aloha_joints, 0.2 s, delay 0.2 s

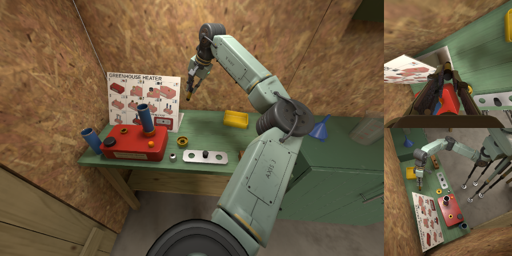R joints 39 103 -71 74 -78 89 -117, 860 60 1043, 26 30 -92, -35 -86 -38, 18. Torso joints 618. Base. Head 5 43. Camera 239 7 1354, 73 6 -68, 9 -100 0
[0.684, 1.802, -1.233, 1.294, -1.355, 1.555, -2.034, 0.15, 0.618, 0.000, 0.000, 0.000, 0.087, 0.744]

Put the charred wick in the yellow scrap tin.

[0.834, 1.698, -1.201, 1.262, -1.359, 1.478, -2.125, 0.08, 0.618, 0.000, 0.000, 0.000, 0.087, 0.744]
